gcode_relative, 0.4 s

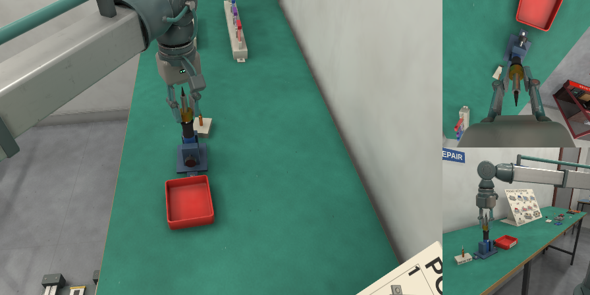R 767 -534 140, 0 0 -100, -40 92 0, 26. Camera 149 -584 604, 73 -2 -68, -7 -100 -5

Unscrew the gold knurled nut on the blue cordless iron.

G91 G1 X0.0 Y0.0 Z0.0 A0.0 B0.0 C47.9 S18.8
